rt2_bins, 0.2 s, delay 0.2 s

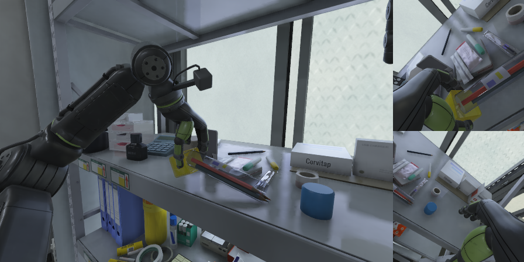R 296 11 1551, 0 0 -100, 100 0 0, 96, tips 15 -12 123, 21 106 124, 4 106 125, -13 107 122, -28 104 102. L 399 315 1376, 0 7 -100, -100 0 0, 49, tips 15 -12 124, 24 -76 125, 7 -76 125, -10 -43 56, -22 -42 51. Camera 94 60 1496, 78 61 -14, 62 -79 0

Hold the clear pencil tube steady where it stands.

0 128 128 128 128 128 128 0 128 128 128 128 128 128 128 128 128 128 128 128 128 128 128 128 127 134 100 129 128 163 128 128 128 128 128 128 128 128 128 128 128 128 128 128 128
